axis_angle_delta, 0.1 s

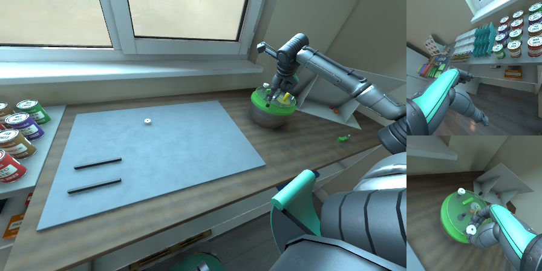R 439 -636 167, 3 -2 -100, 17 -99 2, 17, tips 15 29 125, 25 61 126, 6 61 125, -10 43 55, -22 42 51. L 389 428 212, 0 0 -100, -86 -51 0, 96, tips 15 12 123, 21 -106 124, 4 -106 125, -13 -107 122, -28 -104 102. Base. Head -35 35. Camera 160 -50 449, 54 -47 -70, -56 -82 12

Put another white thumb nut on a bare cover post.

right position: 0.0 0.0 -0.3; rotation: -0.15 0.90 -0.40 0.1; gripper: 0.2; thumb: 0.2 1.5 -0.4; index: -0.2 -1.0 -0.3; middle: 0.0 -0.4 -0.1; ring: 0.0 0.0 0.0; little: 0.0 0.0 0.0
left position: 0.0 0.0 0.0
base: 0.0 0.0 0.0
